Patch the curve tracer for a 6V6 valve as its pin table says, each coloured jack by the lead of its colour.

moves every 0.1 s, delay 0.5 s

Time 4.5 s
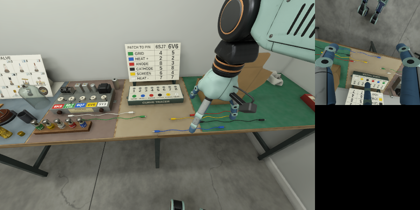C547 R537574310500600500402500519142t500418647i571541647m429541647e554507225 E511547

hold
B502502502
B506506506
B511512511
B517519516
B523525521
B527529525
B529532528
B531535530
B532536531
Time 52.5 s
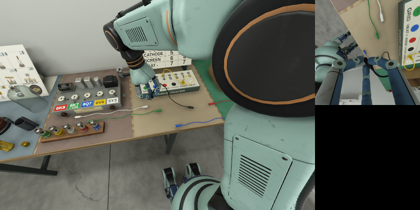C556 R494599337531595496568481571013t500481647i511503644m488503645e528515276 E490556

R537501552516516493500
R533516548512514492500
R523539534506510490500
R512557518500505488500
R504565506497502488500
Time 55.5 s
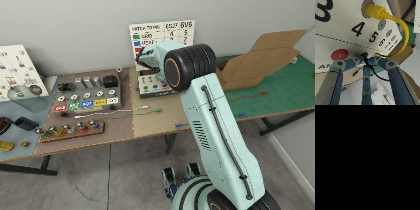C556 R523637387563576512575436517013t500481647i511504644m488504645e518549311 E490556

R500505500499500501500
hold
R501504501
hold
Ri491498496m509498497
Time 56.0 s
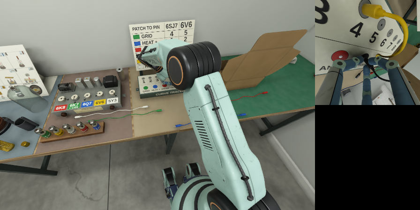C556 R523638387560579512578438514013t500481647i511505644m488505645e519548311 E490556

R501502500i497499499m503499499
R500500500500500501500t500499500i501501500m499500500
R501499500499500508500t500497500i502502500m497502500
R503498501497500515500t500497500i502502500m497502500
R505496501496500519500
R505496501496500520500i501501500
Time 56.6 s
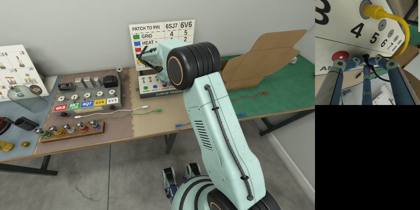C556 R523638387560579511578439514013t500482646i511505644m488505645e519548311 E490556

R504496502497500520500
R504497502497500518500i502502501m498502500
R503499501498500511500i503503502m497503501
Rt500499500i504503502m497503501
R499500500i503503501
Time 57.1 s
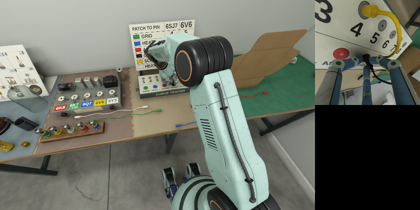C556 R524638387541591507590459516020t500478646i514507644m484507645e527542309 E490556

Ri502502501m499502501
Rt500505500i497499501m503499501
R500500499t500505500
R500499499t500505500i496498500m505498500
Rt500505500i495497500m505497500
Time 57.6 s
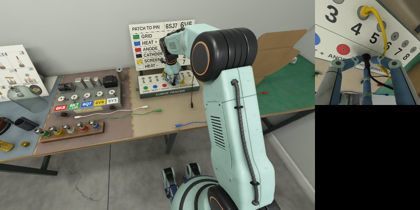C556 R524637388521598504596479517026t500478647i517509646m481510646e532539309 E490556

Rt500505500i495497500m505497500
Rt500505500i495497500m505497500
Rt500505500i495497500m505497500
Rt500501500i498499499m502499499
Rt500511494i485491490m515491490
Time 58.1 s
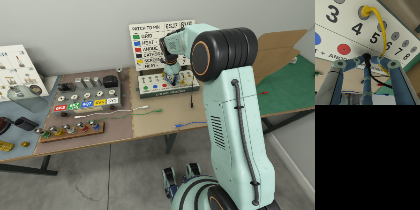C556 R524636387521598504596479517019t500483647i515509647m485509647e532539309 E490556

Rt500523486i471483478m529483478
R500501500t500530480i464480468m536479468
R500503499
R500506499t500528481
R501509500i466480469
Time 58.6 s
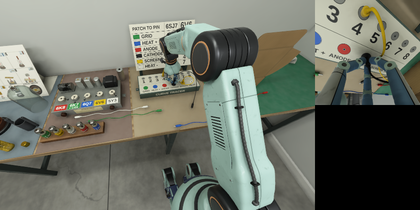C556 R524636387521598504596479517010t500487647i511506647m488507648e532539309 E490556

R501511500
R501512500
R501512500
R501512500
hold
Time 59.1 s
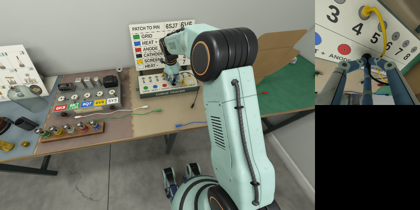C556 R524637388521598504596479517006t500490646i509506646m490506647e532539309 E490556

R501507499
R501503499
R501500499
R501499499
R501499500
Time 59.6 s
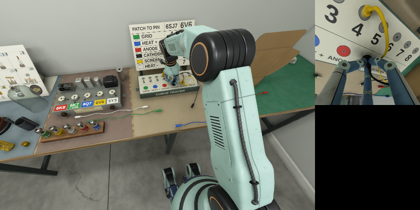C556 R524639388521598504596479517006t500491645i509506646m490507646e532540310 E490556

hold
hold
R500498499
R500497499
hold
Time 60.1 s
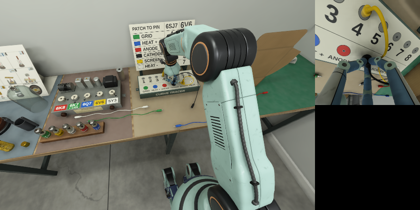C556 R524638387521598504596479517006t500490646i509506646m490506647e532540309 E490556

hold
R500498500t500524484i469482473m532481473
R500499500t500511492i483490487m518490486
Rt500495499i502501498m499501497
R500498500t500489501i509506500m492505500
R500496499t500489502i510507501m491506501
R500492499t500493501m492505501
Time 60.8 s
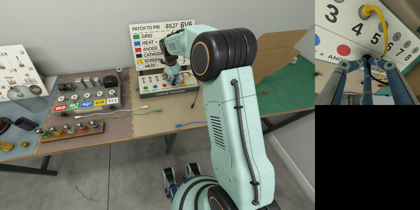C556 R524638387521598504596479517006t500490646i509505646m490506647e532540309 E490556

R500478497t500498500i503502500m497502500
R501461495500499501500
R501447493500498501500t500501500i499499500m501499500
R502439490498495502500
R508442484493487504500
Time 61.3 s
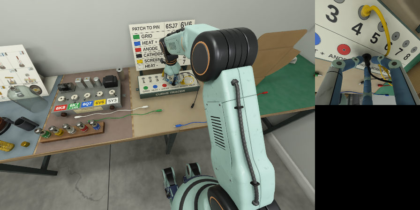C556 R524636387521598504596479517028t500478647i519511646m481511646e532539308 E490556

R516454477487479507500
R523489474479476510500
R526522474473475512500
R527539476471475516500
R526542477472477520500
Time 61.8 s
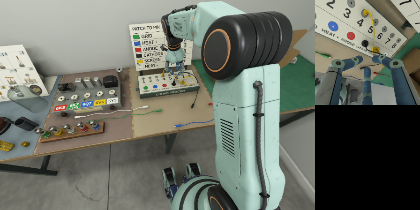C556 R526608382517599502595483528027t500479647i519511646m481511646e536528298 E490556

R526542477474479525500
R526543477476482528500
R526546477478485531500
R524549477481489531500
R517545484488494521500
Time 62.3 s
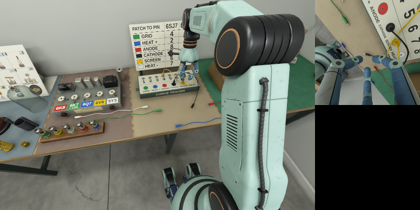C556 R538616367498592461571528565027t500479647i519511646m481511646e544535307 E490556

R509537491495497510500
R503521495498499503500
R501507498
hold
hold
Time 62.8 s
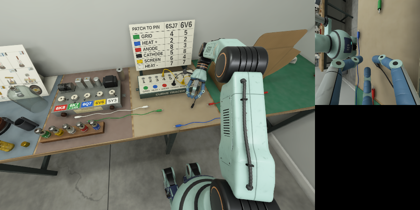C556 R550640355471563428527577558027t500479647i519511646m481511646e557559323 E490556

R504505498
R508509497t500505498i493496497m506497497
R507511498t500502500i498499500m502499500
R503511499t500507497i492495496m508496496
R500509500t500498501i502501501m498501501
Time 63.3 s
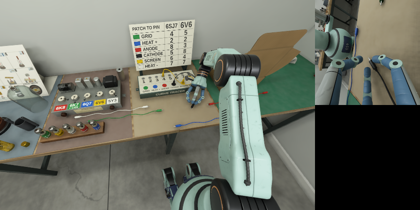C556 R551645353470561427524579556027t500479647i519511646m481511646e559563325 E490556

R499506500t500498501m498501502
hold
R500501500
Ri502502501m498502501
Ri502502502
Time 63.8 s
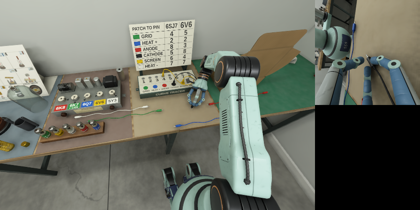C556 R553650352470561427524579556015t500484645i513507644m487508644e560566325 E490556

Ri491496501m509496500
Ri485492493m516492492
hold
Ri488496492m512496492
Ri489500494m510500495
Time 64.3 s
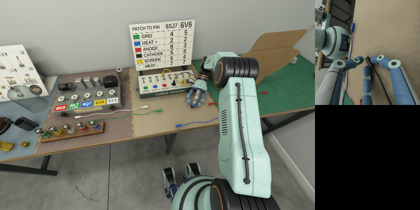C556 R553651353470561427524579557020t500481646i516508646m484508646e560566326 E490556

Ri489501495m510501496
hold
Rm510499496
hold
hold
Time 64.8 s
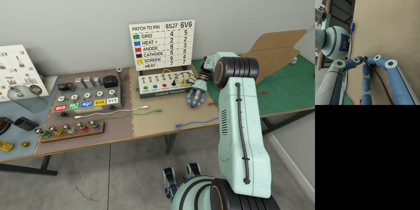C556 R553651353470561427524579557013t500481646i512502644m489502644e560566326 E490556

R497486511501500501500
R494470523504500502500
R492460529516499508500
R492456528529498514500
R491453518536497517500
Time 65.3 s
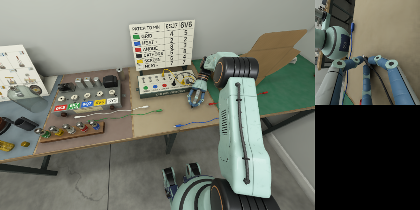C556 R553651353470561427524579557013t500481646i512503644m489504644e560566326 E490556

R490454508537496516500
R491460502537496512500
R491469503537496509500
R494480518537495505500
R496488536539494501500
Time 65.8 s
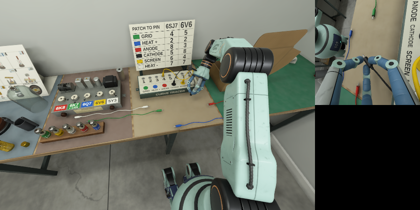C556 R549631366458578453509555583013t500481646i512503644m489504644e560548317 E490556

R498493547539494495500
R498494551539494491500
R499498555538494486500
R503506557534496482500
R511523550526498480500
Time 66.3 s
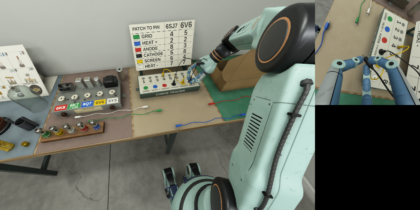C556 R544617376448585508495488599013t500481646i512503644m489504644e558524296 E490556

R518537540517500480500
R519540526509501487500
R516535515504501494500
R509521506
R503508502
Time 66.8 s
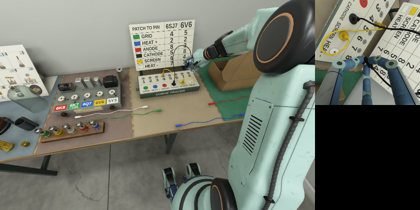C556 R547619406467576556474436573013t500481646i512503644m489504644e555525297 E490556

hold
R499500500500500499500
hold
hold
hold
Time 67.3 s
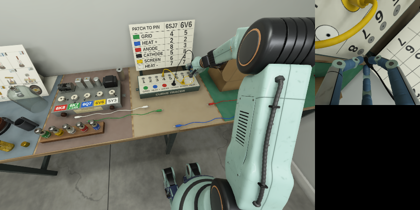C556 R554633413477575562467434568013t500481646i512503644m489504644e556533306 E490556

hold
R500503500
R500505500
R500506500
R500505500
R500506500
R500506500
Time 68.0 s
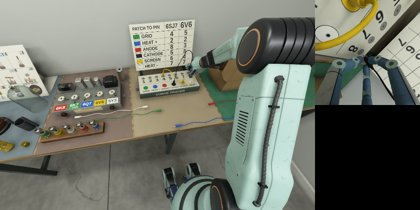C556 R554633413478575562466434568013t500481646i512503644m489504644e556533306 E490556

R500504500
hold
hold
R500501500
R500502500500499499500
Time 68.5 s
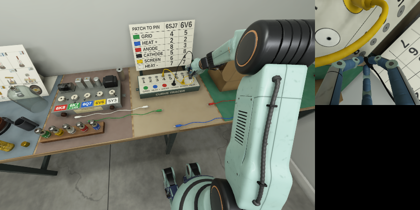C556 R554636413478575562466434568013t500481646i512503644m489504644e556535307 E490556

R500504501
R499505501
R499505500
R500505500
hold
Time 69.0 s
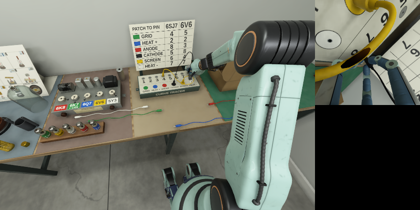C556 R554637413478575562466434567013t500481646i512504644m489504644e556535307 E490556

hold
hold
hold
R500502500i494499498m505499498
R500501500499500500500i499500500m501500500
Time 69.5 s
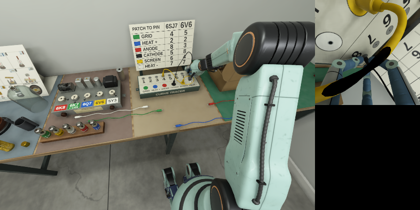C556 R553638413478575562465434567014t500481646i512504644m489505644e556536308 E490556

R500501500497500500500t500498500i502501500m498501500
R500500501495501499500t500497500i503502500m497502500
R499500501494501498500
R499499501494501498500
R499499501493502499500
R499499502492502498500
R499499502490502497500i503502501m497502501
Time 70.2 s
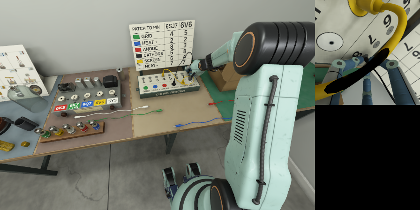C556 R554638413478577560465436569017t500480646i514505645m487506645e556536308 E490556

R499498502489502497500i503503501m496503501
R499498503487502497500i503504501m497503501
R498498504484503496500i502503501m498503501
R498498504483504496500
R499499503484503496500
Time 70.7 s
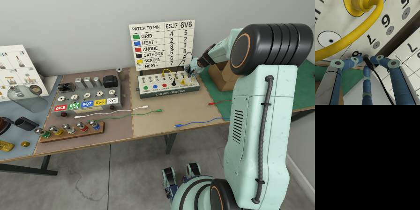C556 R553638414483585550465448578021t500478646i516507645m485507645e554538310 E490556

R500500502490502497500
Rm499500500
hold
hold
R500500500
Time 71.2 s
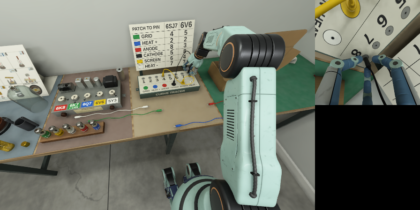C556 R553637415491596525467473591028t500478646i519511646m481511646e552549318 E490556

Rt500504500i496498500m504498500
hold
R500499500t500504500i496498500m504498500
Rt500504500i496498500m504498500
Rt500504500i496498500m504498500
Rt500504500i496498500m504498500
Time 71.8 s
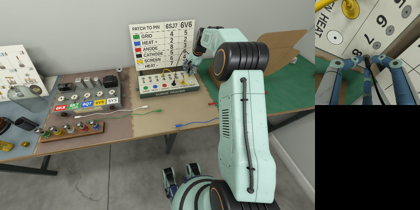C556 R553637415493598520468479592028t500478646i519511646m481511646e552551319 E490556

Rt500504500i496497500m504498500
Rt500504500i496497500m504498500
Rt500501500i499499500m501499500
Rt500510494i486492491m514492491
R500501500t500520487i473485479m526485479
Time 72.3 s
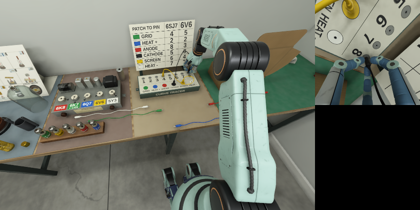C556 R553637415493598520468479592014t500485646i513507647m487508647e552551319 E490556

R500503500t500527481i466481469m534481469
R500506500i467482470m532481471
R500508500t500525483i468482471
R500510500t500524484
R500512500
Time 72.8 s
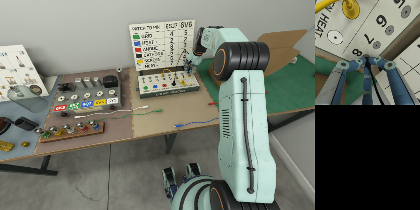C556 R553637415493598520468479592007t500489645i510505646m490506646e552551319 E490556

R500512501
R500511501
hold
R500506501
R500502501
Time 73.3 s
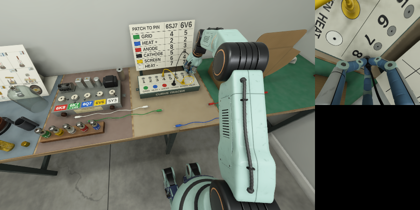C556 R553639415493598520468479592006t500490644i509506645m490506645e552551320 E490556

R500499501
R500498500
R500498500
hold
hold
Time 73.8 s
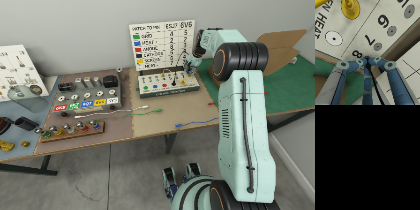C556 R553639415493598520468479592006t500490644i509505645m490506645e552551319 E490556

hold
R500497500
R501496500
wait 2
R500497500t500520488i474486481m526486481
R500498500t500507497i490495495m510495495
Rt500499500i501500500m499500500
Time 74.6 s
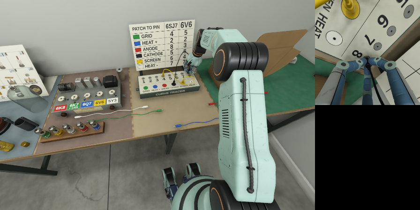C556 R553638414493598519468480592006t500489645i510505645m490506645e552551319 E490556

Rt500497500i502501500m498501500
R500497500t500496499i504502499m496502499
R500492499t500491500i508505499m492505499
R500478497t500491501i508505500m493504500
R500463494t500495501i505504501
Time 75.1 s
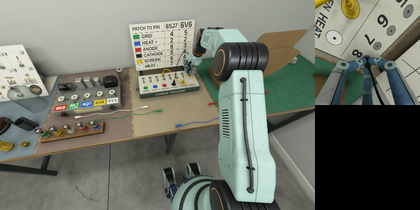C556 R553638415493598520468479592009t500488646i511506647m489506646e552551319 E490556

R499448492500499499500m498501501
R500440489501498497500
R503442479502492489500
R509455468501486480500
R515484458496481474500
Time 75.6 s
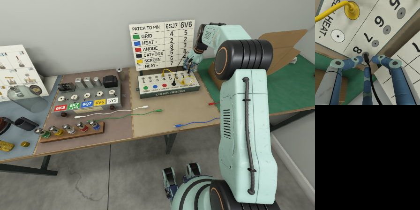C556 R553628414493598520468479592028t500478646i519511646m481511646e552547316 E490556

R520513452491477471500
R521529453487474472500
R520533456486473473500
R520533458484471474500
R519533457483470476500
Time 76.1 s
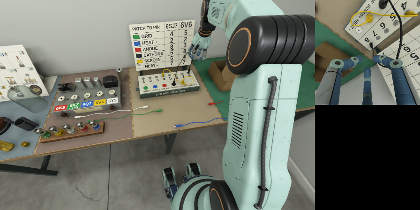C556 R557604400515597521446490583029t500478646i520512647m480511647e548528301 E490556

R519533457482470479500
R521535455480470480500
R521538455479472484500
R520541458479475487500
R515540470485484492500
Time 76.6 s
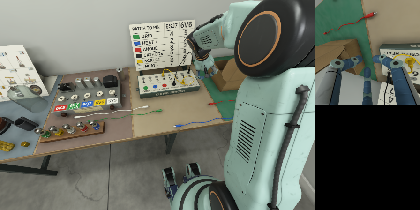C556 R569620376551585516419540542029t500478646i520512647m480511647e544521291 E490556

R508535483493493496500
R503520493
R501507498499500500500
hold
hold
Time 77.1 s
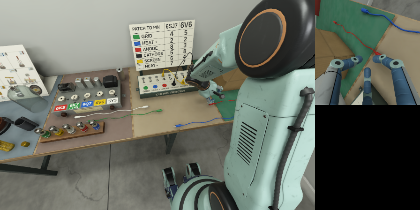C556 R580640354565575516427567485029t500478646i520512647m480511647e544522293 E490556

hold
hold
hold
R500501500
hold
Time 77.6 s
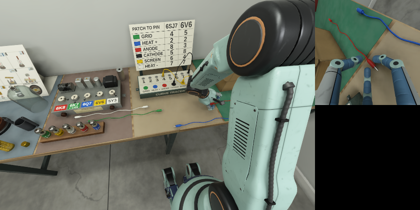C556 R581645352565574516428567482029t500478646i520512647m480511647e544525296 E490556

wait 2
R499505505t500502500i497498499m504498499
R498509509500501500500t500509496i488493494m513493494
R498511507t500504499i495497498m505497498
R499511503t500510496i487492494m513493494
R500508500t500499501i501500501m499500501
R500506500t500506497i492495496m508495496
